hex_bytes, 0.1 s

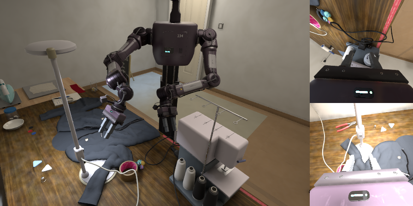R -222 517 617, -47 78 -42, -67 0 75, 44. L 98 588 744, 19 74 -64, 77 29 56, 49. Camera 724, 1 50 87, 100 -2 0

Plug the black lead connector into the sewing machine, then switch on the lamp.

done
